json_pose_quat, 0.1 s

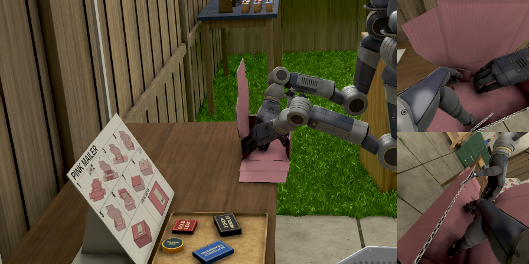R 488 -44 793, 31 2 -95, 0 100 2, 96, tips 15 -13 123, 21 108 123, 4 106 125, -12 107 121, -28 104 102. L 478 71 832, -2 -58 -82, -100 4 0, 96, tips 15 15 121, 21 -104 124, 4 -98 125, -12 -98 121, -27 -98 106. Base. Camera 391 1927 1595, 16 -92 -36, -99 -14 -7
{"right": {"position": [0.488, -0.044, 0.793], "rotation": [0.157, 0.004, 0.988, 0.008], "gripper": 0.096, "thumb": [0.015, -0.013, 0.123], "index": [0.021, 0.108, 0.123], "middle": [0.004, 0.106, 0.125], "ring": [-0.012, 0.107, 0.121], "little": [-0.028, 0.104, 0.102]}, "left": {"position": [0.478, 0.071, 0.832], "rotation": [0.216, 0.661, -0.687, 0.211], "gripper": 0.096, "thumb": [0.015, 0.015, 0.121], "index": [0.021, -0.104, 0.124], "middle": [0.004, -0.098, 0.125], "ring": [-0.012, -0.098, 0.121], "little": [-0.027, -0.098, 0.106]}, "base": [0.000, 0.000, 0.000]}

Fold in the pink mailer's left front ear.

{"right": {"position": [0.487, -0.045, 0.776], "rotation": [0.149, 0.000, 0.989, 0.009], "gripper": 0.090, "thumb": [0.022, 0.011, 0.128], "index": [0.024, 0.091, 0.128], "ring": [-0.012, 0.106, 0.121]}, "left": {"position": [0.479, 0.066, 0.830], "rotation": [0.217, 0.661, -0.687, 0.211], "thumb": [0.017, 0.015, 0.122], "index": [0.022, -0.108, 0.123], "middle": [0.004, -0.101, 0.125], "ring": [-0.012, -0.102, 0.122], "little": [-0.028, -0.101, 0.104]}}
